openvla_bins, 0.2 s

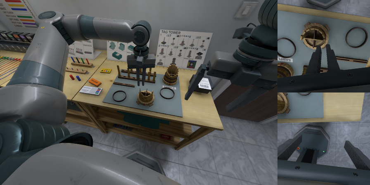R 250 33 335, 0 65 76, 93 28 -25, 128. L 12 -55 546, 1 65 76, -100 6 -4, 15. Base. Camera 521, 0 -65 -76

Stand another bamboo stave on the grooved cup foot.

128 128 128 128 128 128 255 146 98 151 128 76 68 37 128 128 128
